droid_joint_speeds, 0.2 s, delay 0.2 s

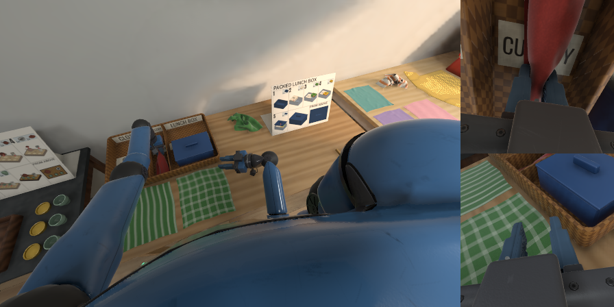R joints 16 -14 117 66 -84 -73, 434 -109 894, 44 81 -38, 88 -48 0, 31. L joints -2 50 29 0 -79 1, 686 197 780, 0 0 -100, -1 -100 0, 19. Torso joints 640. Base. Camera 94 -24 1551, 49 -18 -85, -35 -94 0

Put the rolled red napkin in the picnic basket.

[0.00, 0.00, 0.00, 0.00, 0.00, 0.00, 0.67, 0.00, 0.04, -0.09, 0.00, 0.04, -0.01, 0.71, 0.000, 0.000, 0.000, 0.00]
